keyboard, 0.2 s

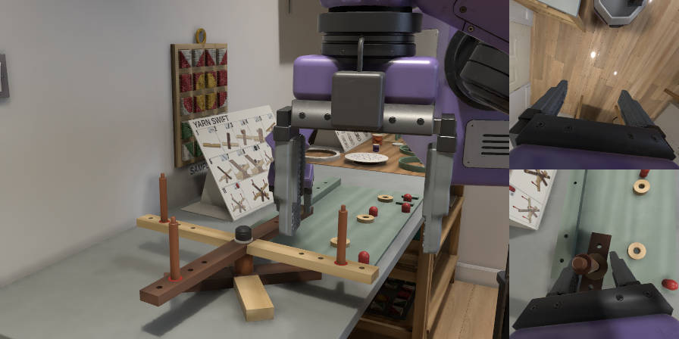R 93 381 1196, 12 82 56, 98 0 -20, 56. L 78 136 381, 0 100 0, 95 0 -32, 94. Base. Camera 490, 0 24 97, 100 0 0

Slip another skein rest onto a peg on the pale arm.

R> r19 w1
